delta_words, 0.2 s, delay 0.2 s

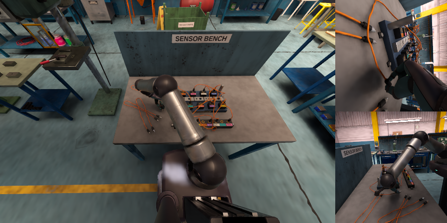R -44 722 496, 17 83 -53, 95 0 30, 3, tips 15 34 124, 16 59 126, 6 45 64, -10 42 57, -21 42 52. Base. Head 0 57. Camera 762, 0 84 54, 100 0 0

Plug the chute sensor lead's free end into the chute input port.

R up 86 tipaway 5 tipleft 2 close 3t501508498i501493498m500500500r500499499l500500500
